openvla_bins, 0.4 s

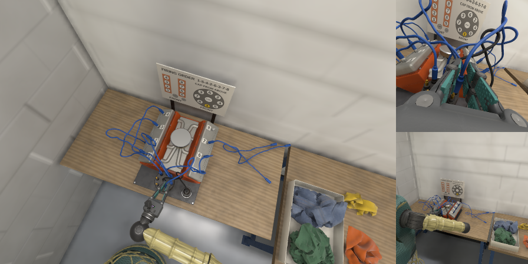R -168 283 1010, 41 -72 56, 90 42 -12, 15. Base. Camera 1303, 6 -40 -91

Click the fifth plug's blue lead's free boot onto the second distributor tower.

127 132 135 130 128 126 0 128 128 128
